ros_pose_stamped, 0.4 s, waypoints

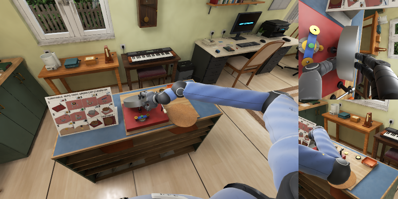R 748 -40 1029, 59 43 -68, 68 19 71, 37, tips 0 -32 177, 15 27 178, -15 28 179. Base. Head -7 46. Camera 137 -17 1681, 69 -8 -72, -12 -99 0
pose: {position: {x: 0.7483, y: -0.0404, z: 1.0293}, orientation: {x: 0.512, y: 0.760, z: 0.376, w: 0.136}}
gripper: {position: 0.0373}
thumb: {thumb_x: 0.0000, thumb_y: -0.0320, thumb_z: 0.1766}
index: {index_x: 0.0152, index_y: 0.0274, index_z: 0.1785}
middle: {middle_x: -0.0152, middle_y: 0.0282, middle_z: 0.1792}
base: {forward: 0.0000, left: 0.0000, turn_left: 0.000}
head: {pan: -0.118, tilt: 0.799}

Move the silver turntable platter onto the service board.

pose: {position: {x: 0.7808, y: -0.0337, z: 1.0076}, orientation: {x: 0.507, y: 0.762, z: 0.377, w: 0.141}}
gripper: {position: 0.0200}
thumb: {thumb_x: 0.0000, thumb_y: -0.0162, thumb_z: 0.1717}
index: {index_x: 0.0152, index_y: 0.0162, index_z: 0.1761}
middle: {middle_x: -0.0152, middle_y: 0.0144, middle_z: 0.1753}
